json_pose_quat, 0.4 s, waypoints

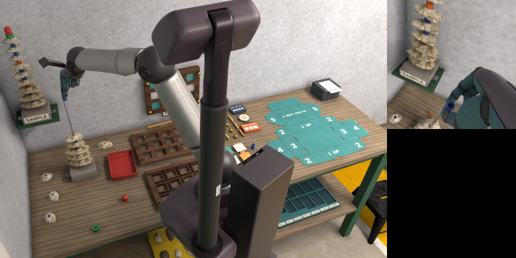R 700 175 415, 11 29 -95, 94 -34 0, 2, tips 15 35 124, 16 59 125, 7 45 62, -10 42 56, -22 42 51. Base. Camera -425 540 1152, 57 -52 -64, -67 -74 1
{"arm": {"position": [0.700, 0.175, 0.415], "rotation": [0.088, -0.808, -0.568, -0.128], "gripper": 0.002, "thumb": [0.015, 0.035, 0.124], "index": [0.016, 0.059, 0.125], "middle": [0.007, 0.045, 0.062], "ring": [-0.010, 0.042, 0.056], "little": [-0.022, 0.042, 0.051]}, "base": [0.000, 0.000, 0.000]}

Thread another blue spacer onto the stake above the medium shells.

{"arm": {"position": [0.706, 0.180, 0.412], "rotation": [0.087, -0.808, -0.568, -0.129], "gripper": 0.000, "thumb": [0.016, 0.049, 0.119], "index": [0.018, 0.046, 0.120], "ring": [-0.010, 0.043, 0.056], "little": [-0.021, 0.041, 0.051]}}
